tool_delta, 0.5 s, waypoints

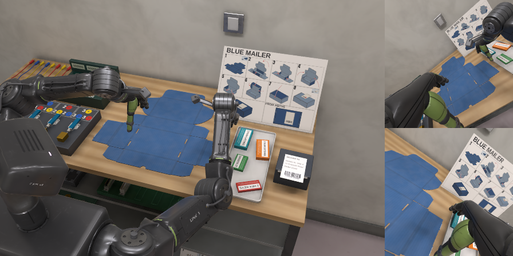R 77 907 982, -13 99 -8, 34 12 93, 96, tips 15 -12 123, 21 106 124, 4 106 125, -13 107 122, -28 104 102. L -195 725 866, 0 100 0, -31 0 -95, 96, tips 15 12 123, 21 -106 124, 4 -106 125, -13 -107 122, -28 -104 102. Base. Camera 1868, -2 67 74, 100 3 0

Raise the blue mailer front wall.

R546509515502490496500t500500500 L500500499500500500500 B500500500
